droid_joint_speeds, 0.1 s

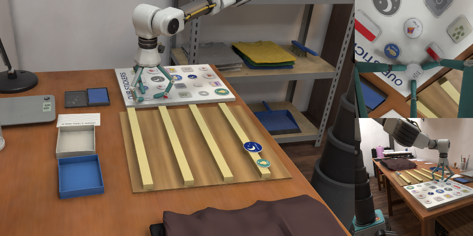R joints 41 46 -57 90 58 -84 -69, 565 -341 -5, 0 0 -100, -25 97 0, 42, tips 0 -26 166, 24 14 168, -24 13 167. Torso joints 411. Base. Camera 820 834 636, -26 -83 -50, -96 27 6

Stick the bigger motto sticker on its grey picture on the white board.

[0.00, 0.00, 0.00, 0.00, 0.00, 0.00, 0.00, 0.73, 0.000, 0.000, 0.000, 0.000, 0.000, 0.000, 0.000, 0.000, 0.000, 0.000, 0.000, 0.000, 0.00]
